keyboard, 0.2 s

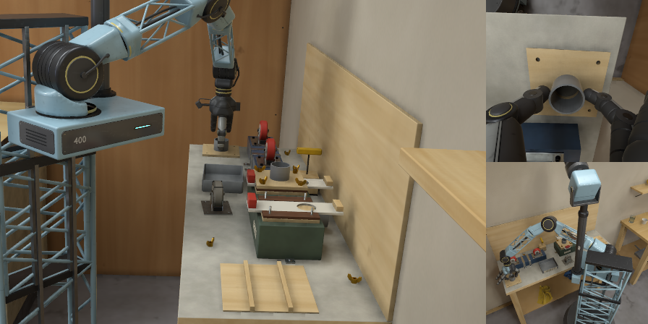R -44 628 2259, 0 100 0, -4 0 100, 53, tips 0 -40 176, 30 125 157, 0 37 178, -30 125 157. Camera 672, 2 30 95, 100 -6 0

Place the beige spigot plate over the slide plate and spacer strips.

> r1 x19 thumb 0 17 -5 index 0 -6 5 middle 0 -24 -9 ring 0 -5 5
